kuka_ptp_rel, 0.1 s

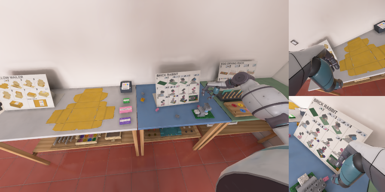R joints 12 58 23 85 80 -70 -24, 569 -706 145, -2 16 -99, 99 14 0, 15, tips 21 33 153, 23 83 155, 9 54 93. L joints 119 90 -92 121 75 -66 34, 589 478 393, 1 0 -100, -100 0 -1, 36, tips 21 -30 154, 30 -86 154, 5 -87 154. Torso joints 514. Base. Camera 169 -26 711, 69 -23 -69, -32 -95 0

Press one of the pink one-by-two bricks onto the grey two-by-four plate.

R: PTP_REL {A1 1.43, A2 0.33, A3 -1.41, A4 -1.31, A5 1.61, A6 -1.21, A7 -4.61}
R: GRIP(15.3)
